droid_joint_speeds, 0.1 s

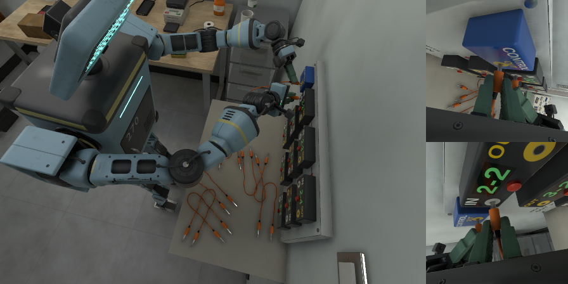R joints 95 -7 -83 57 51 -34 102, 629 215 285, 64 65 -42, 1 -54 -84, 13. L joints 70 46 -35 73 99 -65 28, 634 301 290, 54 -70 -47, 0 -55 83, 12. Torso joints 511. Base. Camera 449 -366 896, -10 46 -88, 98 22 0

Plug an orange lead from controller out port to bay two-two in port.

[0.00, -0.16, 0.03, -0.47, 0.41, 0.16, -0.51, 1.00, 0.15, -0.19, -0.03, -0.39, -0.03, -0.07, -0.19, 1.00, 0.000, 0.000, 0.000, 0.00]
